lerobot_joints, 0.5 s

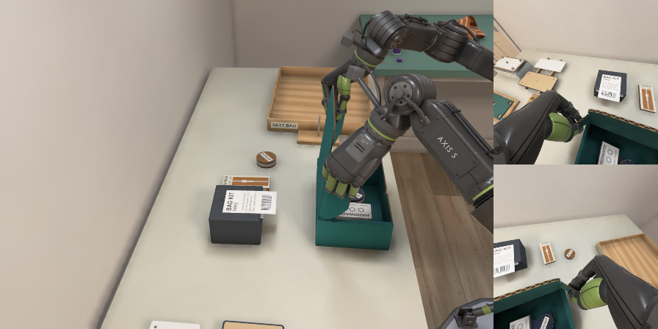R joints 108 40 -83 84 77 -93 99, 585 -204 189, 11 41 -91, 66 -71 -24, 0, tips 14 36 125, 20 50 125, 4 52 124, -13 51 123, -27 50 109. L joints 99 15 -68 71 65 -98 95, 606 43 190, 4 -41 -91, -78 -58 23, 0, tips 15 -40 125, 20 -55 125, 4 -54 125, -13 -52 122, -27 -51 109. Torso joints 223. Base. Camera 738 767 748, 5 -81 -58, -100 -3 -4
{"right_j1.pos": 108.2, "right_j2.pos": 39.7, "right_j3.pos": -82.9, "right_j4.pos": 84.4, "right_j5.pos": 77.4, "right_j6.pos": -93.1, "right_j7.pos": 98.7, "right_grip.pos": 0, "right_thumb_x.pos": 14.5, "right_thumb_y.pos": 36.4, "right_thumb_z.pos": 124.7, "right_index_x.pos": 20.3, "right_index_y.pos": 49.9, "right_index_z.pos": 125.3, "right_middle_x.pos": 4.4, "right_middle_y.pos": 52.2, "right_middle_z.pos": 124.0, "right_ring_x.pos": -12.9, "right_ring_y.pos": 50.7, "right_ring_z.pos": 122.6, "right_little_x.pos": -27.1, "right_little_y.pos": 49.8, "right_little_z.pos": 108.8, "left_j1.pos": 99.1, "left_j2.pos": 15.3, "left_j3.pos": -67.9, "left_j4.pos": 70.6, "left_j5.pos": 64.6, "left_j6.pos": -98.4, "left_j7.pos": 94.9, "left_grip.pos": 0, "left_thumb_x.pos": 14.7, "left_thumb_y.pos": -40.1, "left_thumb_z.pos": 124.9, "left_index_x.pos": 20.5, "left_index_y.pos": -54.6, "left_index_z.pos": 125.3, "left_middle_x.pos": 3.5, "left_middle_y.pos": -54.2, "left_middle_z.pos": 125.1, "left_ring_x.pos": -13.1, "left_ring_y.pos": -52.5, "left_ring_z.pos": 121.6, "left_little_x.pos": -27.1, "left_little_y.pos": -50.6, "left_little_z.pos": 109.3, "t1.pos": 223.4, "forward.pos": 0.0, "left.pos": 0.0, "turn_left.pos": 0.0}

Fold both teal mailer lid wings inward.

{"right_j1.pos": 107.0, "right_j2.pos": 38.8, "right_j3.pos": -82.1, "right_j4.pos": 92.9, "right_j5.pos": 74.8, "right_j6.pos": -99.9, "right_j7.pos": 137.5, "right_grip.pos": 0, "right_thumb_x.pos": 16.8, "right_thumb_y.pos": 51.6, "right_thumb_z.pos": 119.6, "right_index_x.pos": 20.1, "right_index_y.pos": 45.9, "right_index_z.pos": 123.1, "right_middle_x.pos": 3.9, "right_middle_y.pos": 51.3, "right_middle_z.pos": 123.5, "right_ring_x.pos": -12.3, "right_ring_y.pos": 47.6, "right_ring_z.pos": 121.6, "right_little_x.pos": -27.1, "right_little_y.pos": 49.9, "right_little_z.pos": 108.8, "left_j1.pos": 99.0, "left_j2.pos": 14.7, "left_j3.pos": -70.2, "left_j4.pos": 78.7, "left_j5.pos": 64.2, "left_j6.pos": -104.7, "left_j7.pos": 133.1, "left_grip.pos": 0, "left_thumb_x.pos": 16.5, "left_thumb_y.pos": -55.5, "left_thumb_z.pos": 119.3, "left_index_x.pos": 20.2, "left_index_y.pos": -48.6, "left_index_z.pos": 123.1, "left_middle_x.pos": 3.9, "left_middle_y.pos": -50.2, "left_middle_z.pos": 123.4, "left_ring_x.pos": -12.0, "left_ring_y.pos": -49.6, "left_ring_z.pos": 121.2, "left_little_x.pos": -27.0, "left_little_y.pos": -50.5, "left_little_z.pos": 109.3, "t1.pos": 223.3, "forward.pos": 0.1, "left.pos": -0.1, "turn_left.pos": 0.0}
